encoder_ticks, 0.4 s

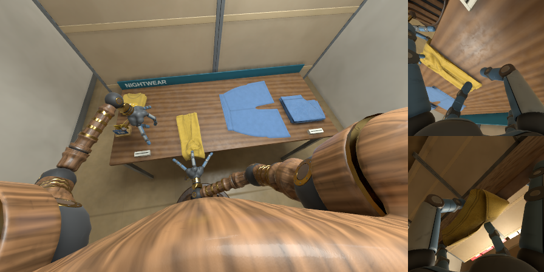R joints 38 18 -141 67 -68 -92 127, 440 20 -17, 100 0 -9, 9 1 100, 69, tips 0 -45 178, 143 0 160, 0 44 177, -142 0 161. L joints 65 49 -89 95 66 -85 -63, 643 275 160, 0 -34 -94, 0 94 -34, 35, tips 0 27 179, 146 0 157, 0 -27 179, -145 0 158. Torso joints 546. Base. Camera 97 -8 970, 44 -7 -89, -16 -99 0
2476,2256,438,2809,1275,999,3493,69,0,-45,178,143,0,160,0,44,177,-142,0,161,2793,2602,1035,3123,2801,1086,1331,35,0,27,179,146,0,157,0,-27,179,-145,0,158,546,0,0,2048

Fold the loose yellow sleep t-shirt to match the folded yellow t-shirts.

2479,2260,424,2821,1281,986,3489,11,0,-16,165,136,0,166,0,4,159,-136,0,166,2793,2602,1035,3123,2800,1086,1331,35,0,27,179,145,0,157,0,-27,179,-146,0,158,546,0,0,2048
